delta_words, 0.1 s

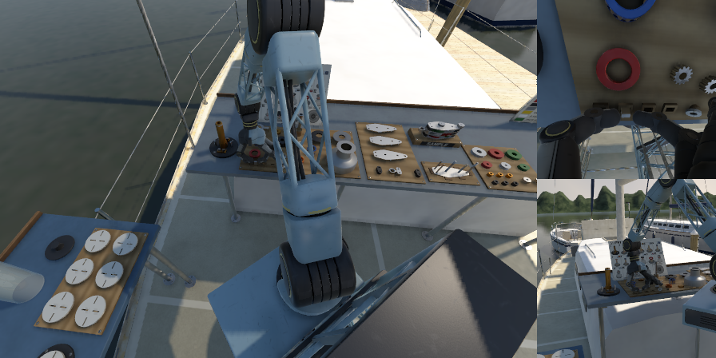R -59 752 679, 8 97 -23, 99 -10 -7, 17, tips 0 -21 158, 30 124 157, 0 19 161, -30 124 157. Base. Camera 771, 0 79 61, 100 0 0

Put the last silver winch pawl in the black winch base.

R left 1 close 3t500502500i500500500m500498500r500499501 B500500500
